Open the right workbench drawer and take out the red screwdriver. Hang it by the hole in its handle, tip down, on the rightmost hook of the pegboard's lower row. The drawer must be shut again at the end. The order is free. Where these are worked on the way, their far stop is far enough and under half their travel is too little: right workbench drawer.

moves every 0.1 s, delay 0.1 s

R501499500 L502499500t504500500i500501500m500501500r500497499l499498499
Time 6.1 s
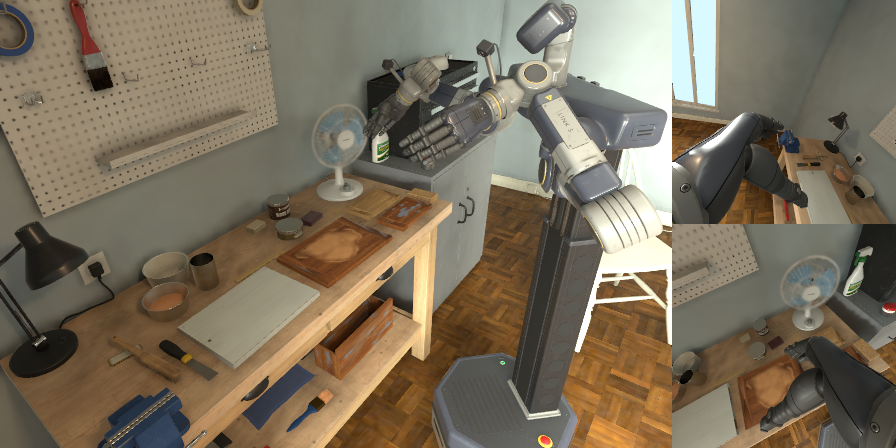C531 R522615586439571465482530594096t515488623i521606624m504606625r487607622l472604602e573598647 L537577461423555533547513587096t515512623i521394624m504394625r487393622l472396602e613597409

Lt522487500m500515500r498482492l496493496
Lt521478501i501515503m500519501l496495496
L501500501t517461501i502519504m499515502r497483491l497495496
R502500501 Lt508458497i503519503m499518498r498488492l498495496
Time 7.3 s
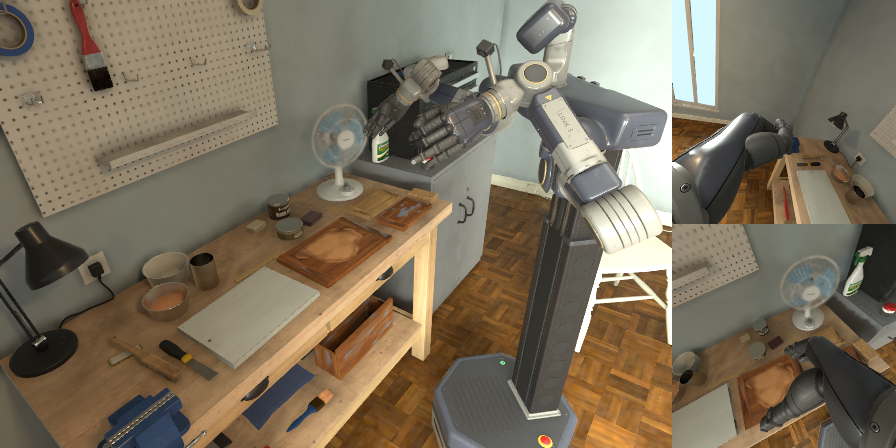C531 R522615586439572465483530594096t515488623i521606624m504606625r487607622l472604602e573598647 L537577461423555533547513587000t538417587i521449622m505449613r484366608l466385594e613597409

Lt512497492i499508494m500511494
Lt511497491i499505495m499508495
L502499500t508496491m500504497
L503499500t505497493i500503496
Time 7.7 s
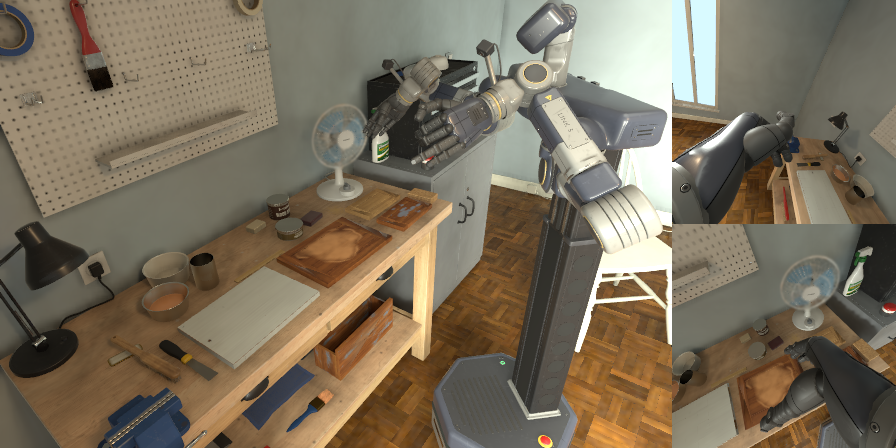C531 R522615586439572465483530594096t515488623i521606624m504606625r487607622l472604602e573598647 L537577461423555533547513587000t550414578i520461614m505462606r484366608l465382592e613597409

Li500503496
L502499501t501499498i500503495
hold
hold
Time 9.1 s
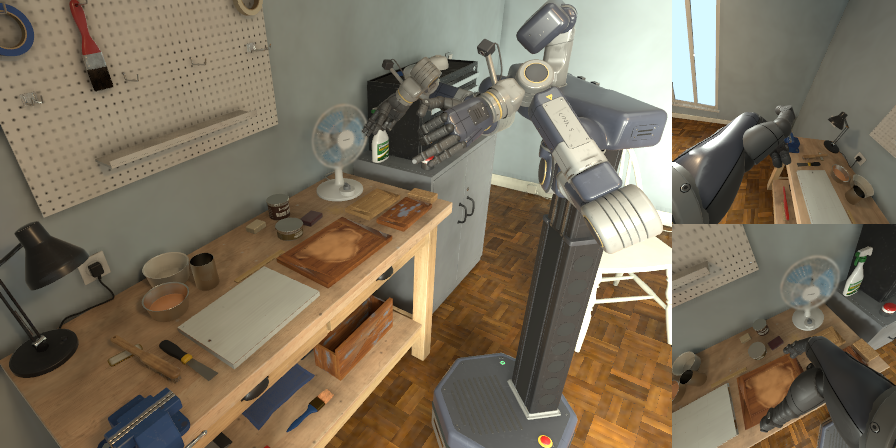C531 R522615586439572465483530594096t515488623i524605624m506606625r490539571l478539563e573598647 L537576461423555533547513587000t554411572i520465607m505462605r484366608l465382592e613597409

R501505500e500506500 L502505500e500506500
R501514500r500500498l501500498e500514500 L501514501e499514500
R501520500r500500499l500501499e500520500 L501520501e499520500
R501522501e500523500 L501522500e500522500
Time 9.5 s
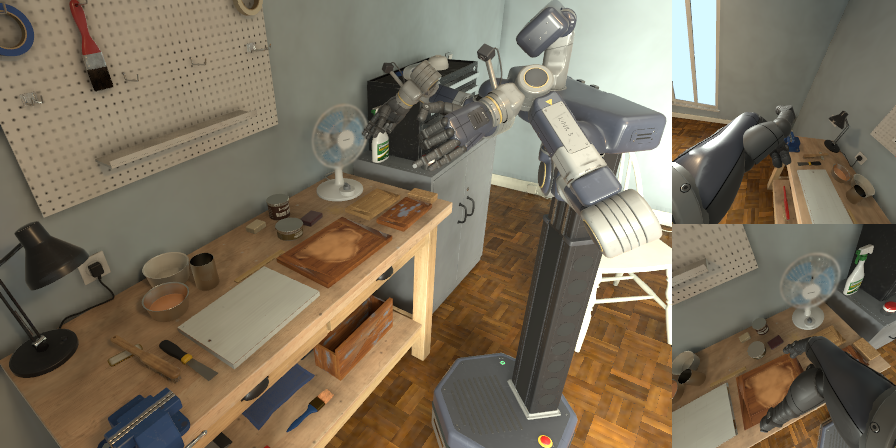C531 R522618586439572465482530594096t515488623i524605624m506606625r490540567l479539560e573601647 L537580461423555533547513587000t554411572i520465607m505462605r484366608l465382592e613600409

R501520501e499522500 L501520500t499500499e500521500
R502514500e499516499 L502514500e499516500
R502506500 L502506501t500501500
hold
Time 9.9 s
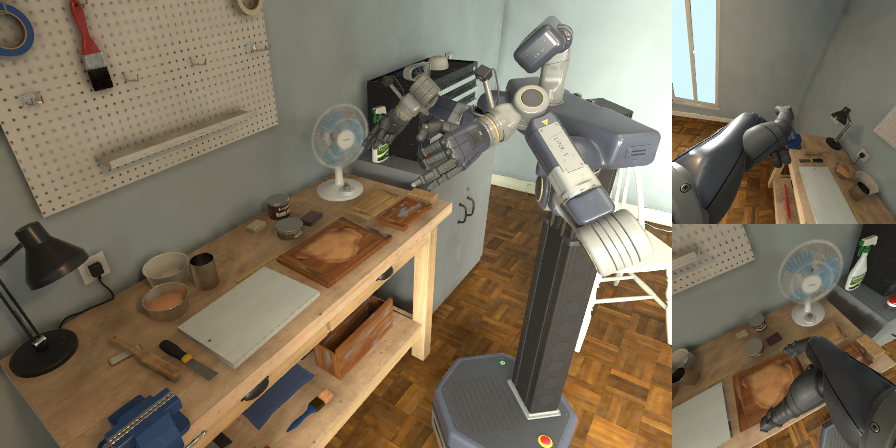C531 R522627586439572465483530594096t515488623i524605624m506606625r490540567l479539559e572610647 L537589461423555533547513587000t553411572i520465607m505462605r484366608l465382592e613609409

Lt501500501
hold
L501500500
L501501500
R501500500 L501507502499503500500
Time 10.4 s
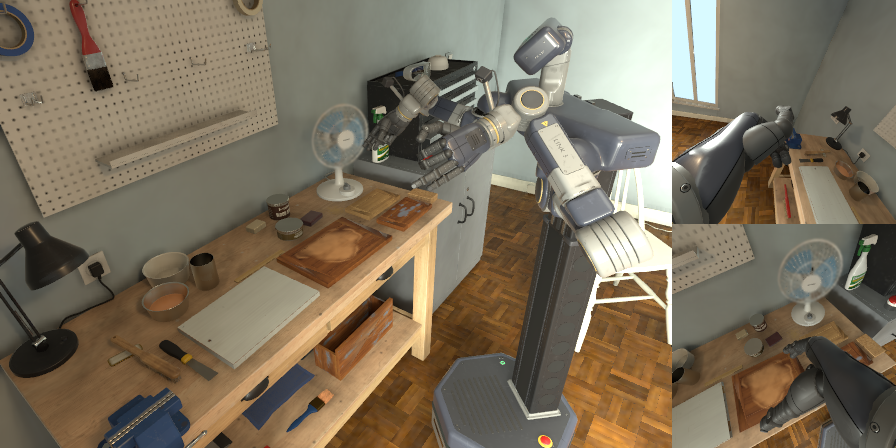C531 R522627586439571465483530594096t515488623i524605624m506606625r490540567l479539559e572610647 L537589461423555533547513587000t554411573i520465607m505462605r484366608l465382592e613609409

L499514504498506501500
L485518502499509502500
L470520498500511501500
L458526494501511501500e492540502
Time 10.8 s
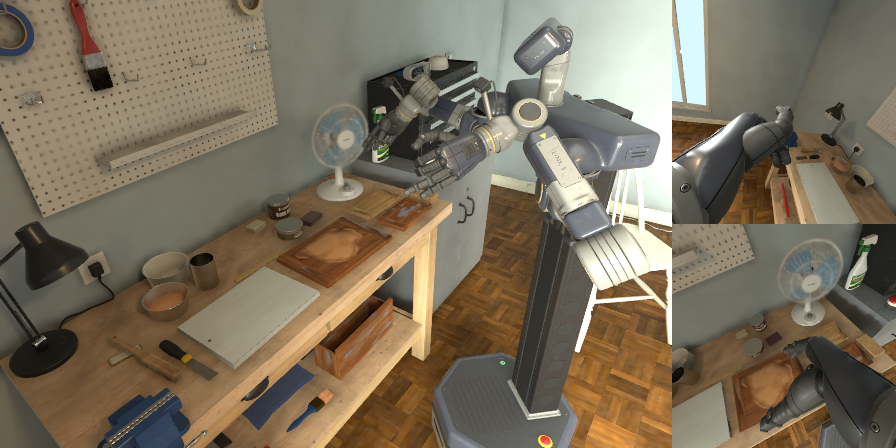C531 R522627586439571465482530594096t515488623i524605624m506606625r490540567l479539559e572610647 L534594463425554538554516583000t554411573i520465607m505462605r484366608l465382592e613618408

L453534493503510502500e493544505
L460545496504508502500e495550509
L471555501504506501500e501553512
L481560507504505501500e507553516
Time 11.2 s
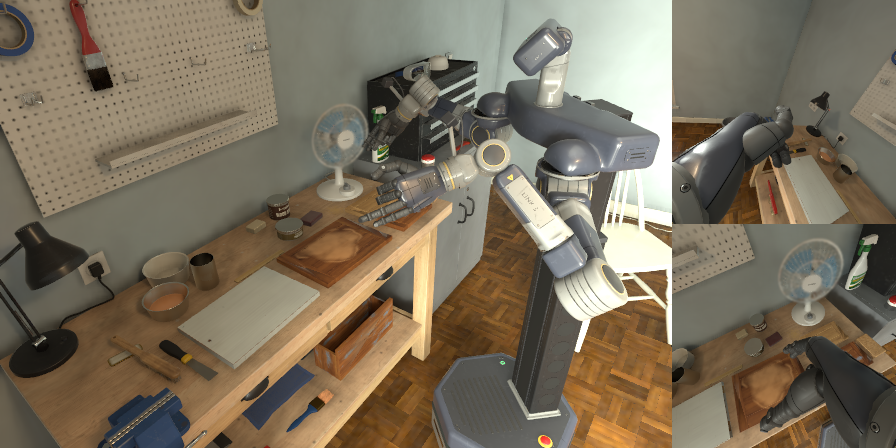C531 R521627586439572465483530594096t515488623i524605624m506606625r490540567l479539559e572610647 L515610461431551552566513574000t554411573i520465607m505462605r484366608l465382592e610637410

L488562511504505500500e511552520
L494563515505504500500e516551524
L499562517505504499500e520548527
L504560521505504499500e523544531
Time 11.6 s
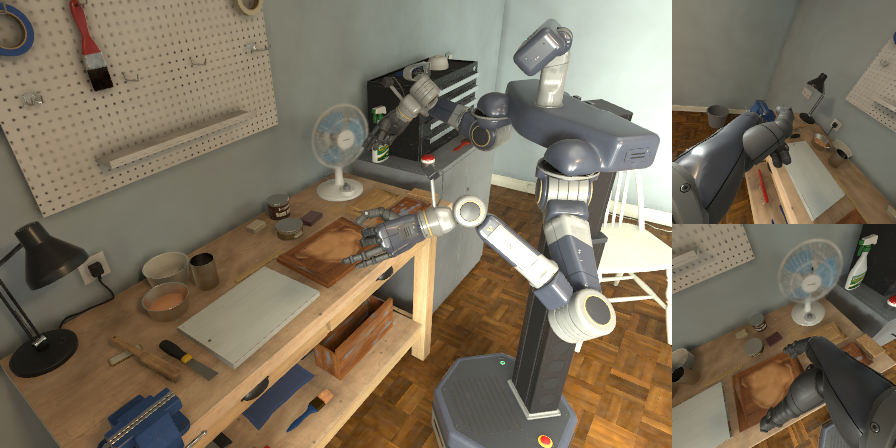C531 R522627586439572465483530594096t515488623i524605624m506606625r490540567l479539559e572610647 L509637466436547560571508570000t554411573i520465607m505462605r484366608l465382592e615661419

L508559524505504499500e526540534
L513556528506504498500e529535537
L517554531507504497500e531529538
L522550534507504497500e533521535
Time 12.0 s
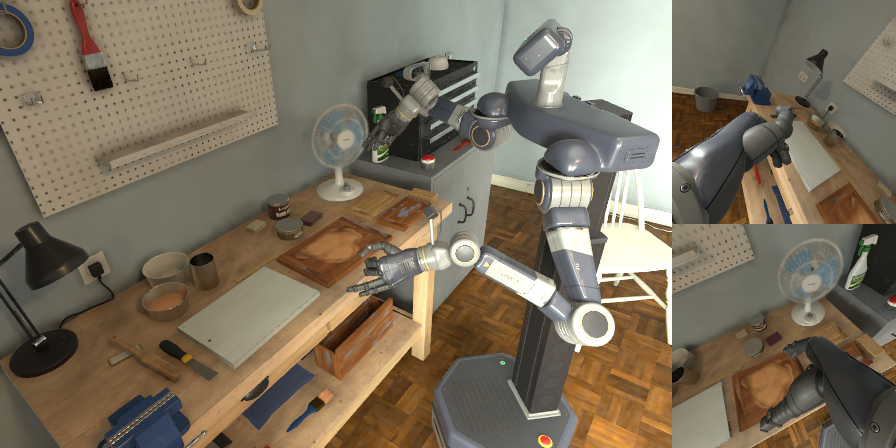C531 R522627586439572465483530594096t515488623i524605624m506606625r490540567l479539559e572610647 L512663477441543568576501565000t554411573i520465607m505462605r484366608l465382592e628679434

L525545537508504497500e531510522
L527540541510505496500e525495501
L529538544512506494500e518487488
L531536546514506491500e510488487
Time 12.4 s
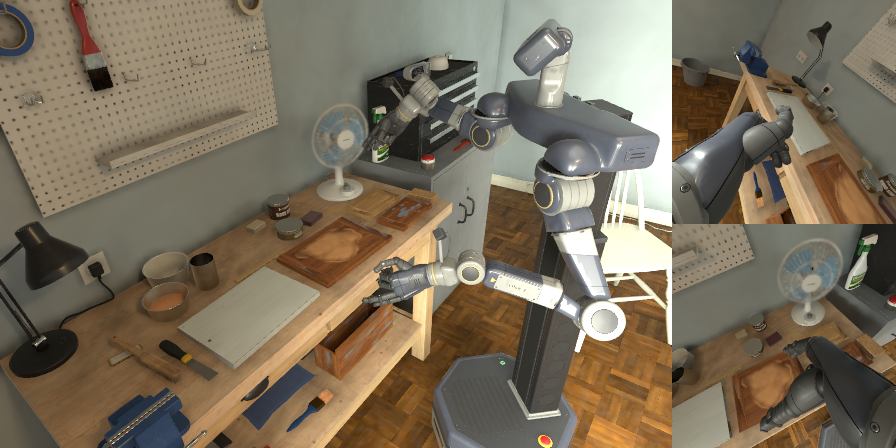C531 R522627586439572465483531594096t515488623i524605624m506606625r490540567l479539559e572611647 L523683494447536577579489560000t554411573i520465607m505462605r484366608l465382592e642684443

L531533548516505489500e502492489
L524534548517504487500e490498492
L516538547518504484500e479503495
L508544544518502483500e474509504
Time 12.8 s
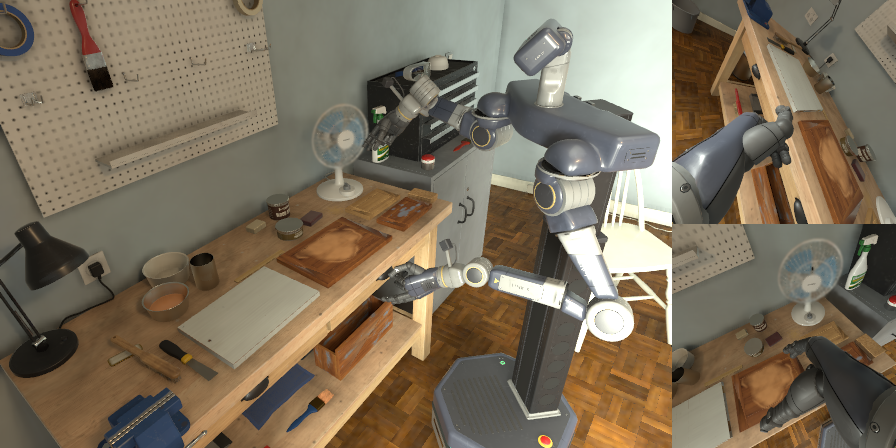C531 R522627586439572465483530594096t515488623i524605624m506606625r490540567l479539559e572611647 L536698515458525587579464549000t554411573i520465607m505462605r484366608l465382592e643681439

L501548542516500483500
L497550541515499482500
L496550540514498482500
L496549540513497481500
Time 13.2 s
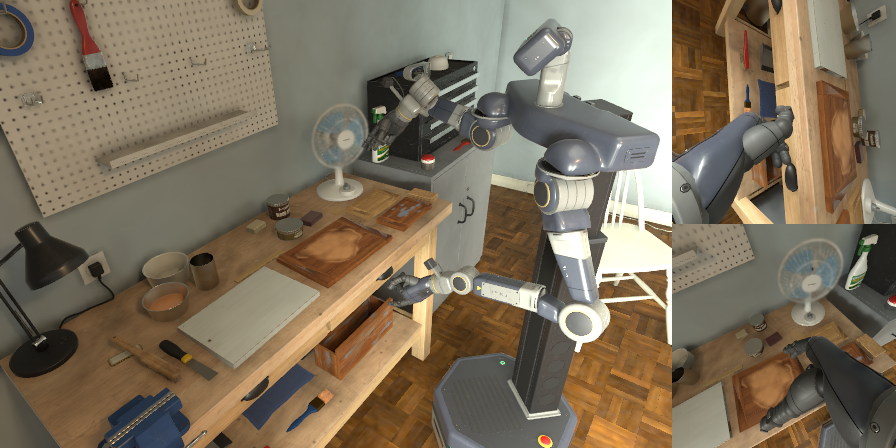C531 R522627586439572465483530594096t515488623i524605624m506606625r490540567l479539559e572610647 L538719534464512592565433535000t554411573i520465607m505462605r484366608l465382592e633687446

L496547541512496480500
L498540537510495481500
L499533530507495484500
L499529527506495485500
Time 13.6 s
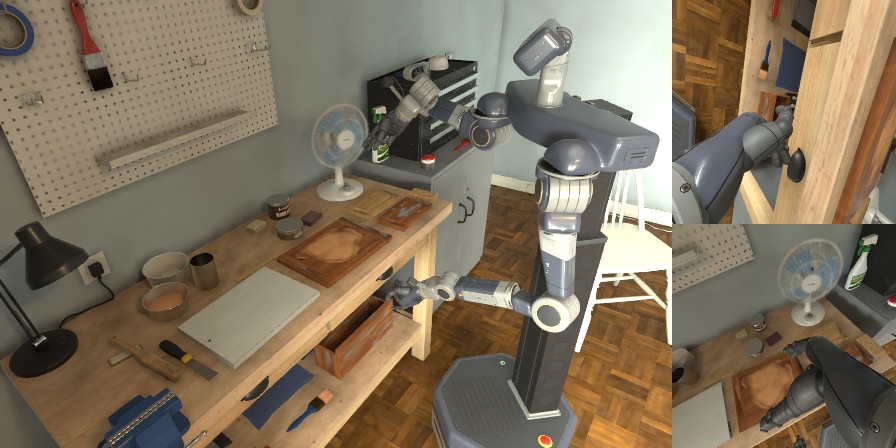C531 R522627586439572465483530594096t515488623i524605624m506606625r490540567l479539559e572610647 L537739552461507592540411523000t554411573i520465607m505462605r484366608l465382592e626694464

L503531531506494483500e519500589
L506533537507492482500
L501526535506492484500
L504522532505493485500
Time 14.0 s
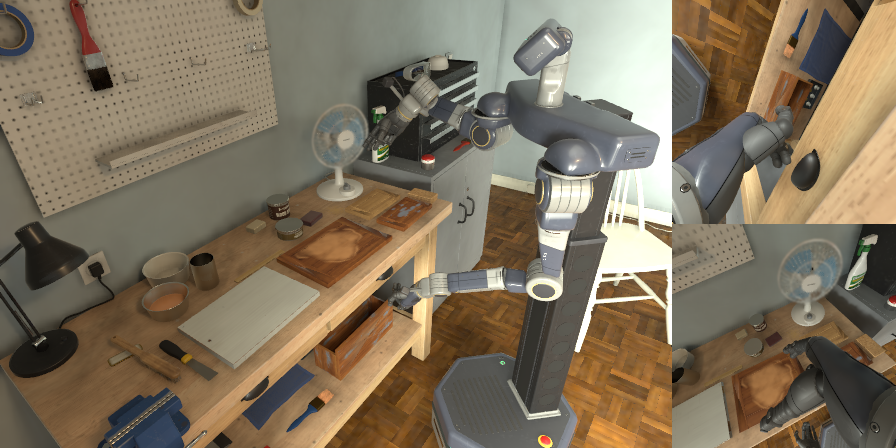C531 R522627587439571465483530594096t515488623i524605624m506606625r490540567l479539559e572610647 L537753566454509589514402517000t554411573i520465607m505462605r484366608l465382592e632695497

L504516524503494488500
L504510516502496492500
L503505508501498496500
L502501502500499498500
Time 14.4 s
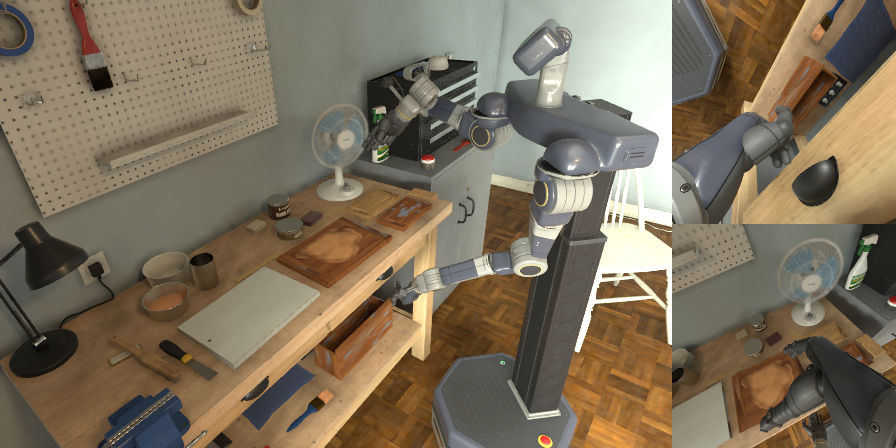C531 R521627587439572465483531594096t515488623i524605624m506606625r490540567l479539559e572610647 L539761578449513585495401512000t554411573i520465607m505462605r484366608l465382592e628690513

hold
hold
hold
hold
hold
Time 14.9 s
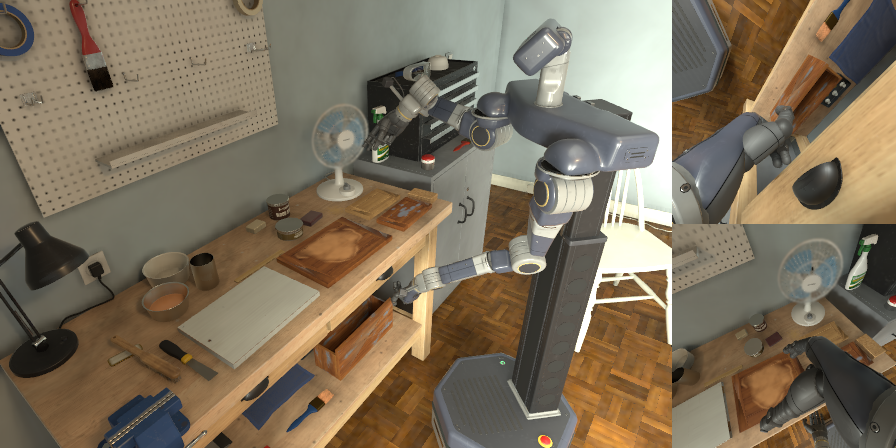C531 R522627586439571465483530594096t515488623i524605624m506606625r490540567l479539559e572610647 L539762579449514585493401512000t554411573i520465607m505462605r484366608l465382592e627689514

L500500498
L500500497
hold
L501499499
hold
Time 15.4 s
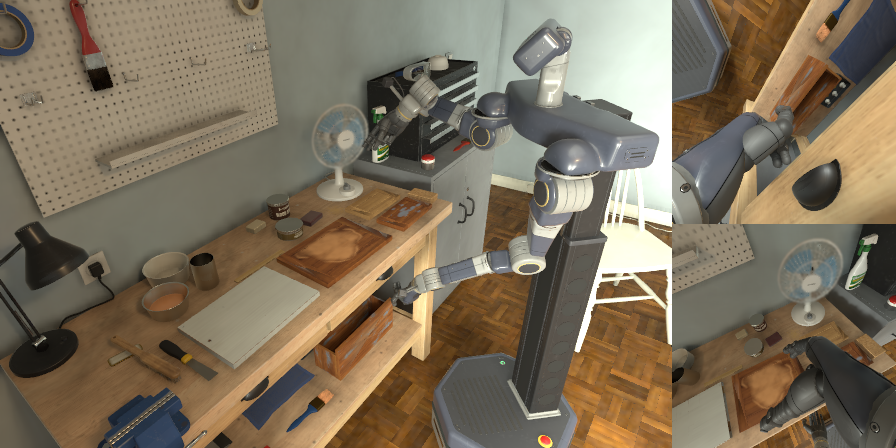C531 R522627586439571465483531594096t515488623i524605624m506606625r490540567l479539559e572610647 L539762578449514585493401512000t554411573i520465607m505462605r484366608l465382592e627689514

hold
Le500497505
Le500494511
Le499493514
Le499492515
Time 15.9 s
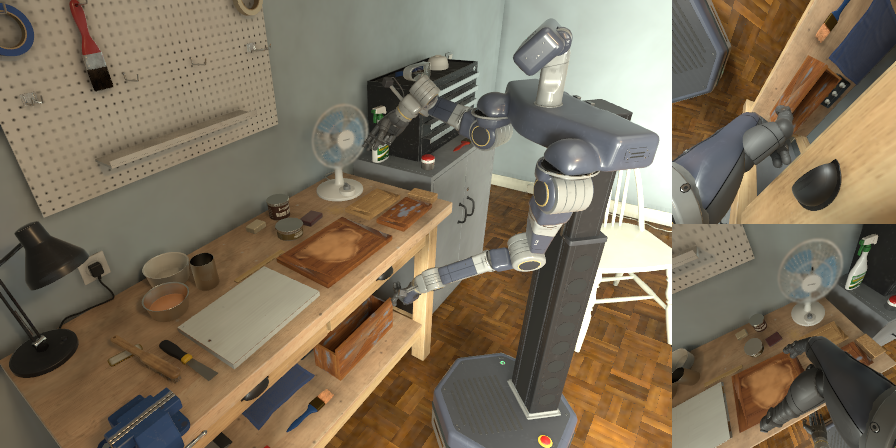C531 R522627586439571465483530594096t515488623i524605624m506606625r490540567l479539559e572610647 L539762578449514585493401512000t554411573i520465607m505462605r484366608l465382592e628688516

Rt500504501i500493501m500496500 L500499500e497491515
R499500497501497500500t500512501i500485501m500488500e503497502 L495498504e491492513
R497502494502494500500t500511501i500486501e505495503 L489498508
R494504492504490500500t500513500i500489500m500488500e503499502 L485498510
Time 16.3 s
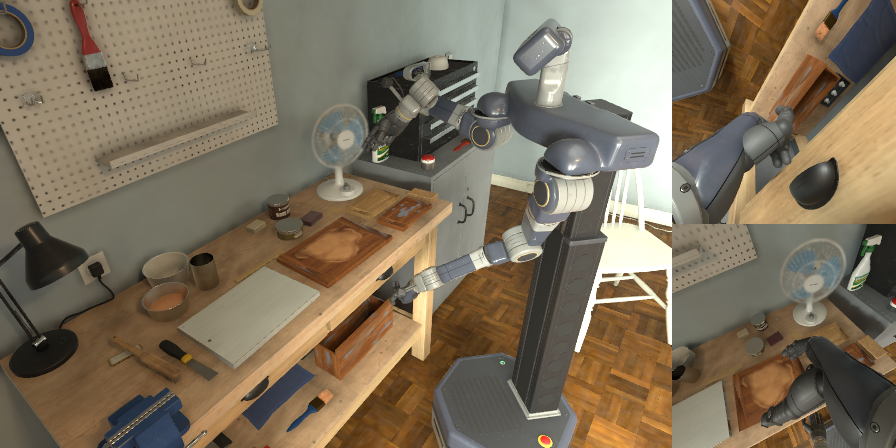C531 R521628586440572464480530593086t515495624i524594626m506599625r490540567l479539559e573610647 L537762580449514585493401512000t554411573i520465607m505462605r484366608l465382592e626685522

R490505490506487500500t500512500i500490500m500488500e500503501 L483496510
R488506487506485500500t500511500i500496500m500488500e501501501 L484494510
R487507486506483500500i500496500m501495500e503500502 L486493508
R489508486506483500500t500501500i500500499m501500500e502502502 L493489505
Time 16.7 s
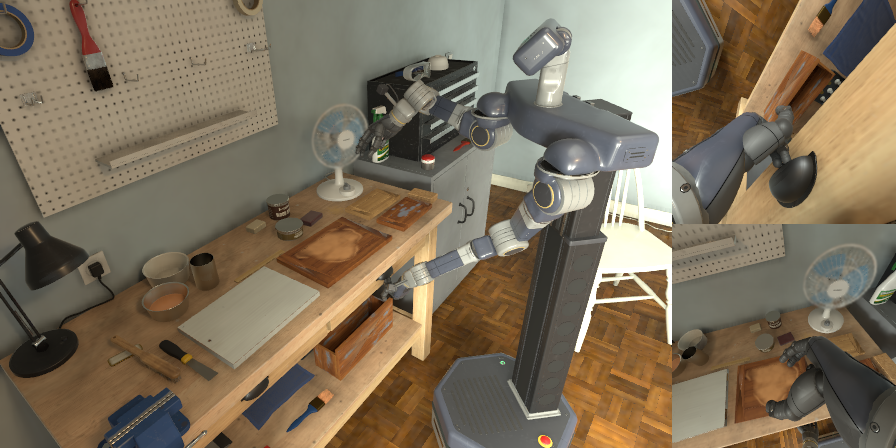C531 R516631581449575459461522589061t515509624i524585626m506584625r490540567l479539559e573609647 L530760585449514585493401512000t554411573i520465607m505462605r484366608l465382592e617682526

R492510486506483500500t500509499i500494499m500496499r500500498l500500499 L499487501
R495512487507483500500t500501500i500499500m500498500r500500499l500500501 L502488499i500498502
R496513488507483501500t500510499i500495500m500494499r500500499l500500499 L505492497i500497503
R497514488506483501500t500497500i500501500m500500501r500500501l500500501 L508496495i500497504
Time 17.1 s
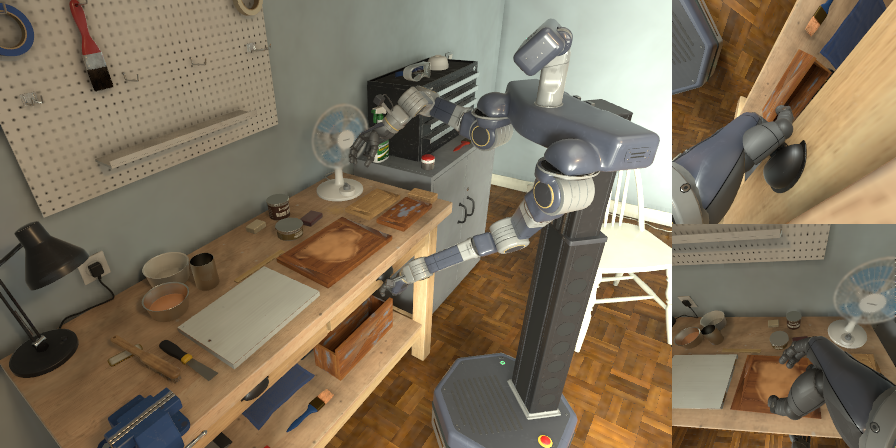C531 R512636576461580455438514578053t515514624i524581625m506582625r490540565l479539559e573612648 L530756585449514585493401512000t554411573i520465607m505462605r484366608l465382592e618680528

R499515488506483500500i500501500m500501500 L510499493i500500501
R501515488506483500500 L514500490500502500500i500501499
R503516488507484500500m500501500 L519501486499505500500m501505494
R505516488507484500500 L525502482499507499500i500502497m502508491
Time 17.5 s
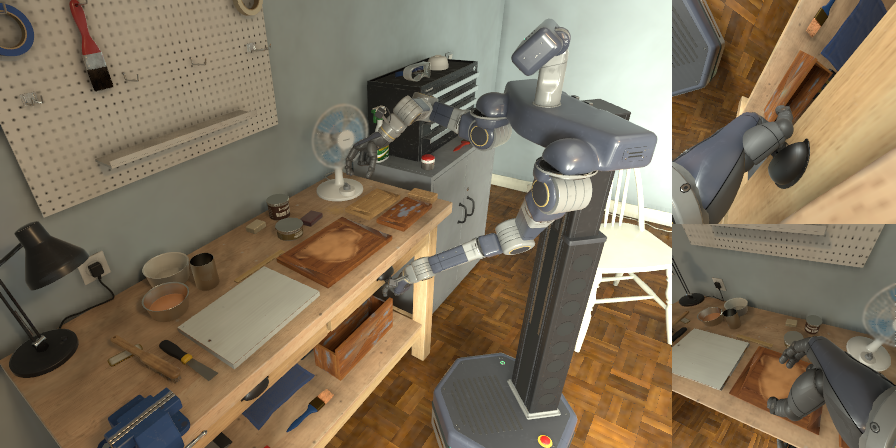C531 R511644571474585454420508560055t515512624i524582625m506582625r490540566l479539560e574617649 L532755583450514585493401512000t554411573i520463610m505458611r484366608l465382592e623682527

R506516488506483500500 L531502478499508499500i500505494m503511488
R507516489506483500500 L536501474499509500500i501505494m503511488e527515474
R507517490507483500500 L538500472499509500500i500502498m502510488e529516468
R506519492507483500500 L538500472499509499500i500499502m499509488
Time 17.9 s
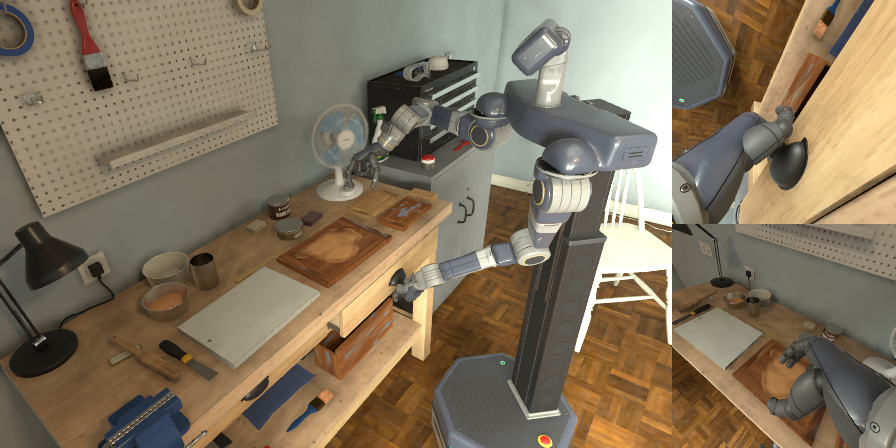C531 R513652567486590458407504537056t515512624i524582625m506583625r490540566l479539560e574621649 L544755574460516590494401515000t554411573i520467604m506463608r484366608l465382592e632686520

R507519493506483500500 L538499472500509499500i500497505m499507491
R509519493506484500500 L537498471500510500500i500498503m498504492
R511520494506484500500 L538498471499510500500m498501494
R512520495506483500500e505506502 L539498470499509500500m499499496
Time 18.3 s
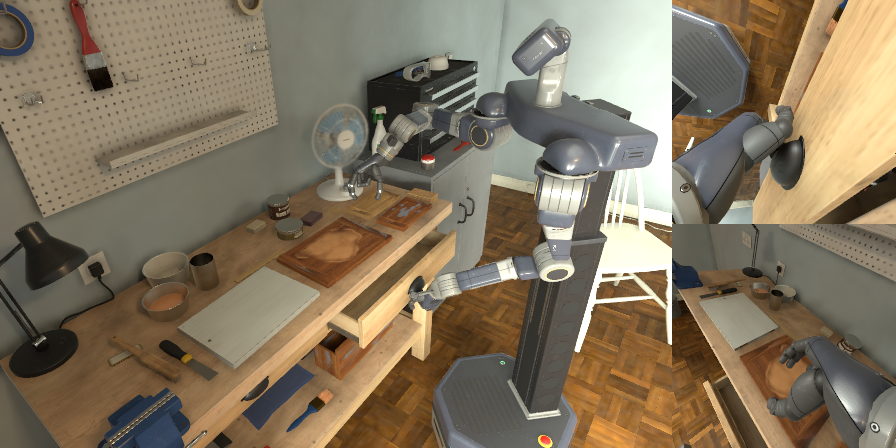C531 R516661564497593465401502512056t515512624i524582625m506583625r490540566l479539560e576625650 L559755562472518594495402517000t554411573i520465608m505464606r484366608l465382592e643690506

R512520496507483500500e505503503 L539499470499509500500m500499497e524494493
R513520497507483500500e505504503 L539500470499508500500m501499496e525494490
R513520497506483500500e505505503 L539500470500505500500i500500499m501501495e526491494
R514520498506483500500e505503503 L540501470500503500500i499500498m501503493
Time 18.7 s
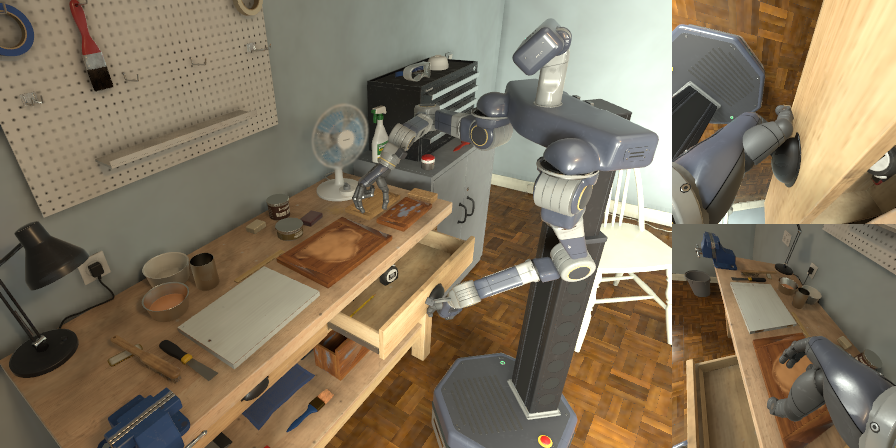C531 R521671563506597475401502486056t515512624i524582625m506583625r490540566l479539560e578627651 L574755550482519597497402519000t554411573i520464608m505460606r484366608l465382592e654688502

R515520499507483500500 L540501470500502500500i499501498m502505493
R515520501507483501500 L539501470m503506493e523486502
R516520502506483500500 L538500471i500501500m502507493e521486500
R517520502506484500500 L534500474i501501501m501507494
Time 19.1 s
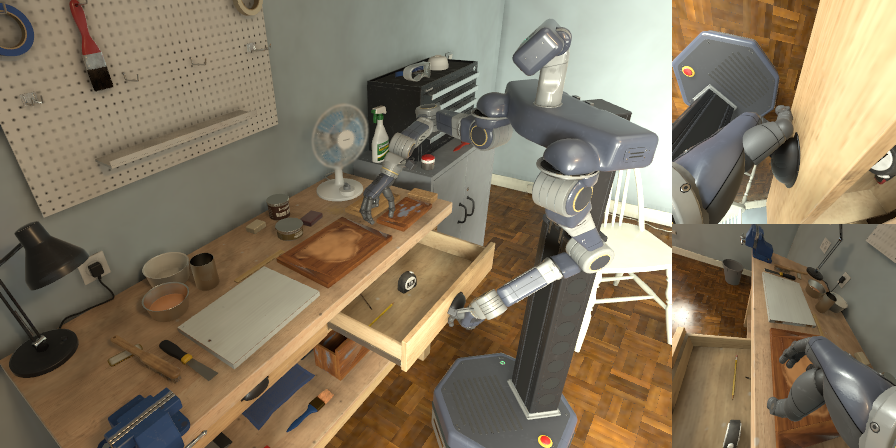C531 R527681564511598487408505461056t515512624i524582625m506583625r490540566l479539560e580629652 L590755538484519597497402519000t554411573i519465606m506462604r484366608l465382592e665682503

R517520503507484500500 L530499477m499507495
R520519504507483500500 L526499480i500500501m499506496
R523517506507483500500 L525499481i500499501m498504496
R527515507507483500500 L523499484i500498501m498503495
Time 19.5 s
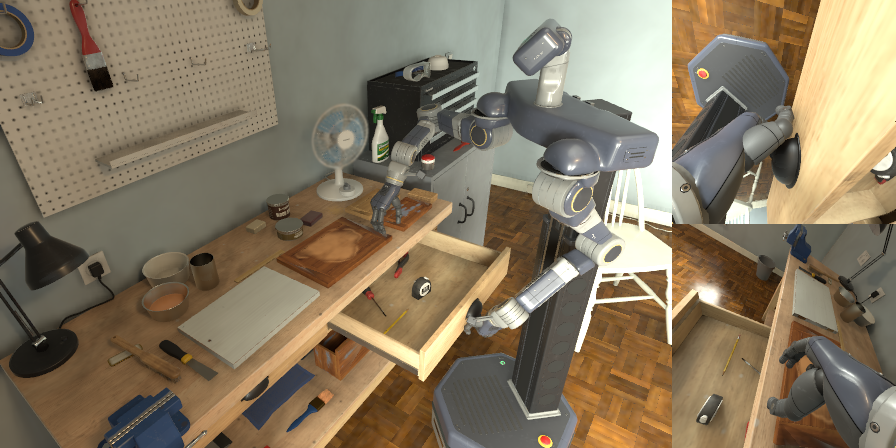C531 R535690566514599500421511439056t515512624i524582625m506583625r490540566l479539560e582630653 L600755529484519597497402519000t554411573i520465607m505464606r484366608l465382592e671677504

R530514507506483500500e508493505 L520499487i500499500m499501494
R526513507506484500500 L513499491m500500496
R519511507506486500500 Li500501499m501499496
R512508505504490500500 Lm501499496
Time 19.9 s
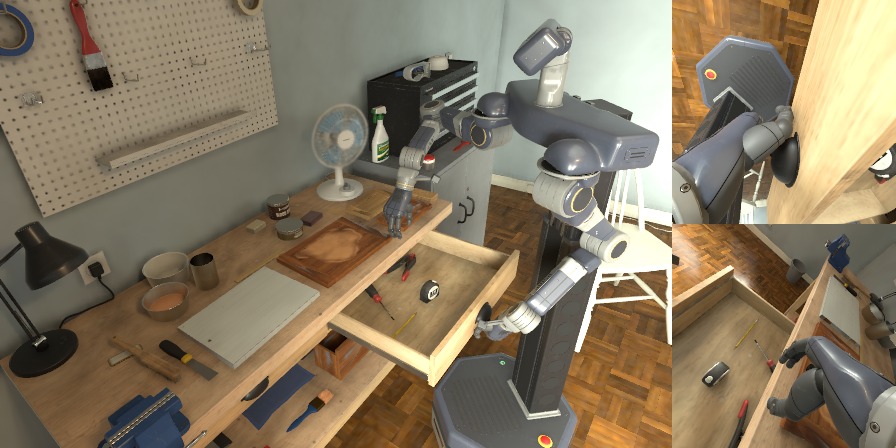C531 R546696570512598513439518423056t515512624i524582625m506583625r490540566l479539560e585627655 L605755525484519597497402519000t554411573i520464607m505462605r484366608l465382592e674675505

R508505503502494499500 Li500502499m501500495
R505502501501497499500 Lm502502496
R503500500501499500500 Li500502500m502503497
Li500502501m501504498
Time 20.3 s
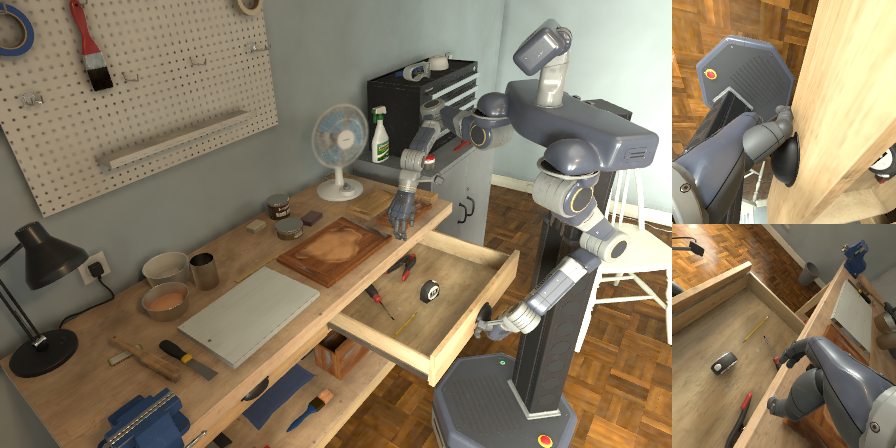C531 R549698572512598517446521419056t515512624i524582625m506583625r490540566l479539560e586627655 L605755525484519597497402519000t554411573i520465607m506461604r484366608l465382592e674675505

Lm500505498
Li500501501m499505497
Li500499501
R502499498 Li500498500m499504494
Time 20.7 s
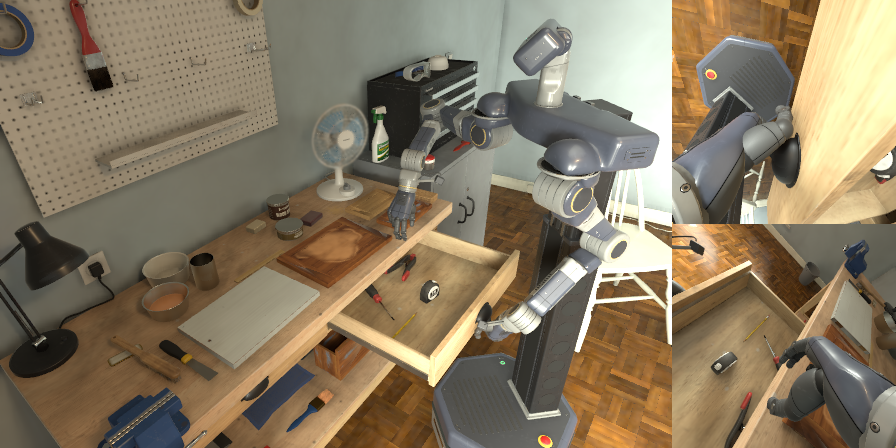C531 R549698572512598517446521419056t515512624i524582625m506583625r490540566l479539560e585627655 L606755525484519597497402519000t554411573i520466608m506463607r484366608l465382592e674675505

Li500496500m498502494
R503499498 Lm499501495
Li500497499m500500495
Li500499500m501500495
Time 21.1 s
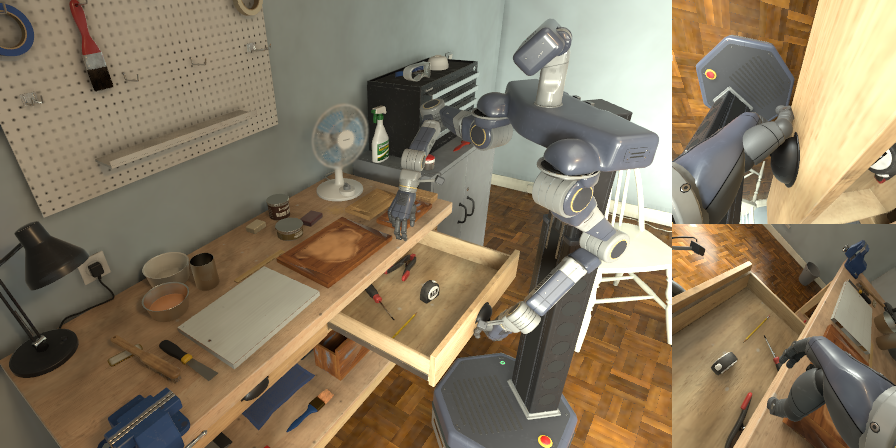C531 R550698571512598517446521419056t515512624i524582625m506583625r490540566l479539560e585627655 L605755525484519597497402519000t554411573i520463607m504462605r484366608l465382592e674675505

R501499499 Li500501500
R502500498500499500500t500501500i500499500m500499500 Li500502501m502502497
R504502496501496500500 Li500504501m502503498
R506505493502492499500 Li501505500m502504499
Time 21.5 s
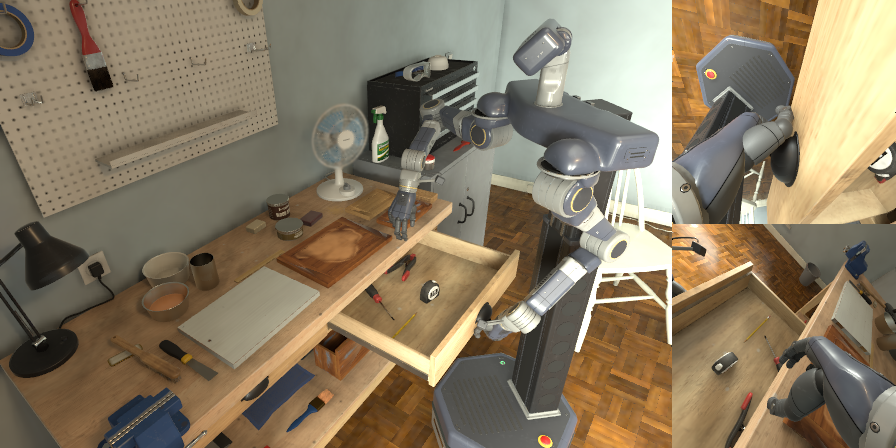C531 R550699571512598518447521418055t515512624i524582625m506582625r490540566l479539560e585627655 L605755525484519597497402519000t554411573i520464607m506461604r484366608l465382592e674675505

R508507490502488498500 Li501505500m501505498
R511510488503484497500 Lm499505497
R514513487503480496500 Li500501499m499504495
R517515487504476495500 Li499498499m499502494
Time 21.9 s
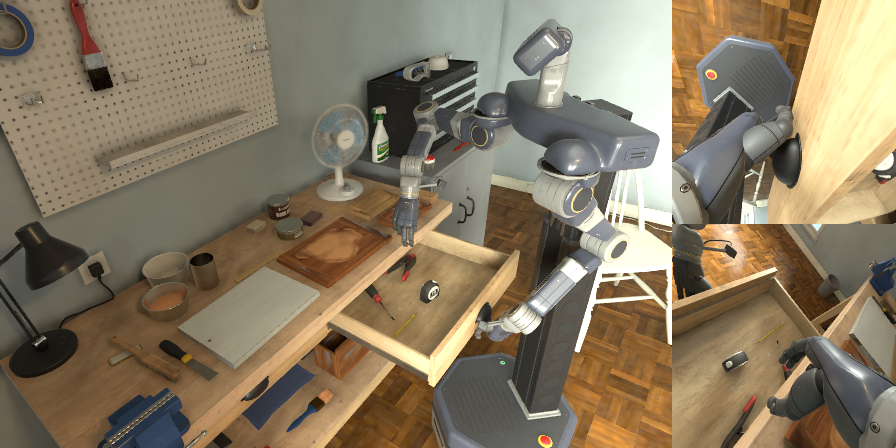C531 R553703567511597524466526410054t515513624i524581625m506582625r490540566l479539560e579628652 L606756525484519597497402519000t554411573i520467608m506463607r484366608l465382592e674675505

R519516488505473495500e472503478 Li499495500m499500496
R520516489505470495500e471503474 Li500494500m499499496
R518516491505469494500e473506473 Lm499499496
R515517494505469494500e476508473 Li500499500m500499496
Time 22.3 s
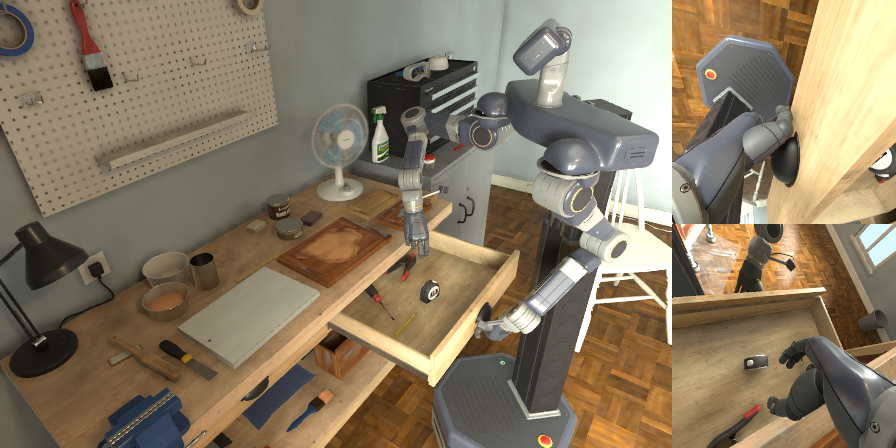C531 R561710562507594534510534406054t515513624i524581625m506582625r490540566l479539560e566629643 L605755525484519597497402519000t554411573i520462607m505462605r484366608l465382592e674675505

R512517496505469494500 Li500503500m501500496
R508517498505469494500 Li500508498m501502496
R504516499505469494500 Li500508498m502504497
R500516500505469494500 Li501508498m502505497
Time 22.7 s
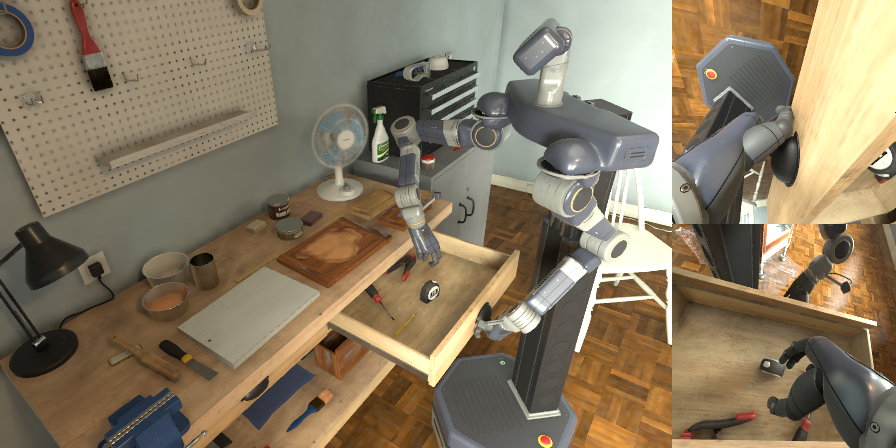C531 R564718562497590543555537425054t515513624i524581625m506582625r490540566l479539560e556634630 L606755525484519597497402519000t554411573i520465607m505461605r484366608l465382592e674674505

R496516501505469495500e484506467 Lm502506497
R493516502505469495500e486505467 Li501503498m501505496
R488516502505469494500e488505466 Li500500498m499504495
R484516501506469494500 Li499495500m499503494
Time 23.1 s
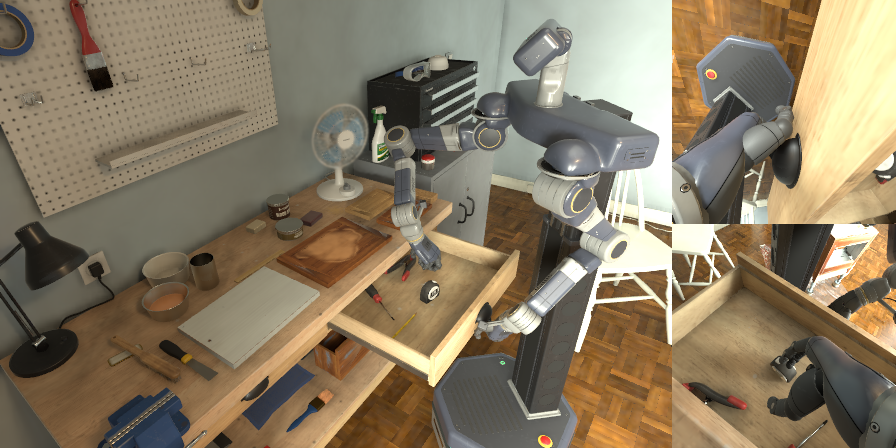C531 R561725563484588545586535462054t515513624i524581625m506582625r490540566l479539560e549637616 L606756525484519597497402519000t554411573i520468607m506464607r484366608l465382592e674675505

R481517500505469494500 Li500492502m499501495
R478517498505469494500 Li501492502m499499496
R475517497505469495500e496507462 Li500497500m499499496
R472518494505469495500e498506460 Li500500501
